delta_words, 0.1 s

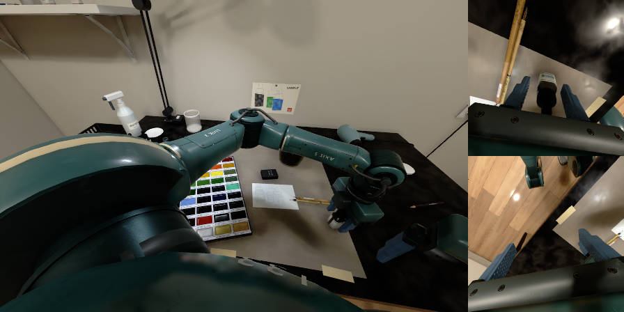R 298 301 45, 0 100 0, -70 0 72, 110. L 304 439 223, 0 100 0, 4 0 -100, 55. Base. Head 46 41. Camera 476, 0 66 75, 100 0 0

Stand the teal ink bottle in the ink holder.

R right 0 L tipaway 0 close 40 B500500500
